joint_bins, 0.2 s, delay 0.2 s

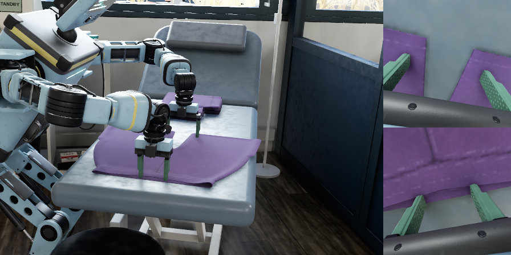R joints 128 45 -104 104 88 -78 -28, 522 -225 727, 0 -1 -100, 100 -4 0, 70. L joints 127 41 -103 99 89 -78 -34, 540 208 726, -1 1 -100, 100 -4 -1, 110. Torso joints 267. Base. Camera 828 -1588 1358, -13 94 -32, 99 15 4

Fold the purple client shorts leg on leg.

127 128 128 128 127 129 128 162 127 128 128 127 127 129 128 255 128 128 128 128
